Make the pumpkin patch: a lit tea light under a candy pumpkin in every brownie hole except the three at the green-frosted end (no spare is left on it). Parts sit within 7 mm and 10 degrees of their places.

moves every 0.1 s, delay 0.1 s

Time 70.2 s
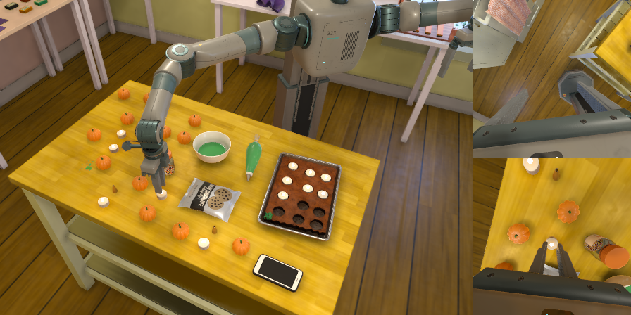C545 R439758470500600500519500598025e456676553 L713690561500600500405500468128e768648621

R501498502
hold
hold
R500507500
R500514500
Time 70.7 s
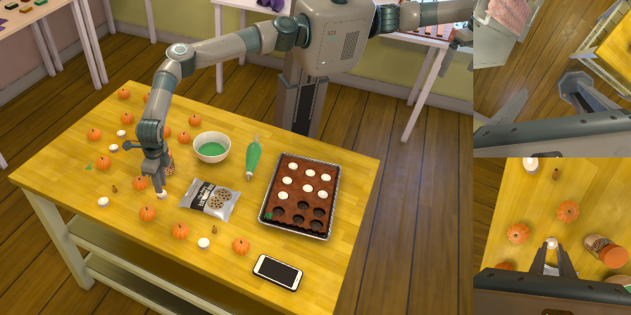C545 R440757470500600500519500598025e456676553 L713690561500600500405500468128e768648621

R500517500
R500513501
hold
R501502501
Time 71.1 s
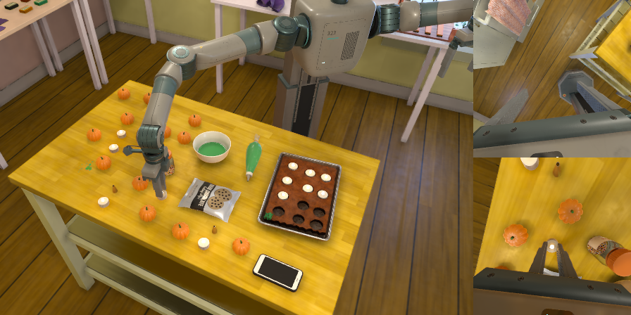C545 R439763470500600500519500598025e456677552 L713690561500600500405500468128e768648621

hold
R501499501499500500483
hold
hold
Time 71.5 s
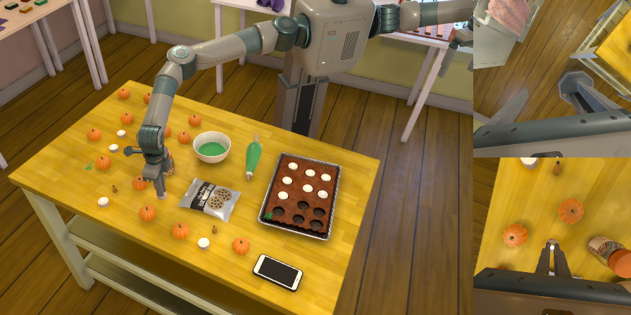C545 R440763470500600500519500598009e456677551 L713690561500600500405500468128e768648621

hold
R501497502
R502489501
R506480501
R517471500
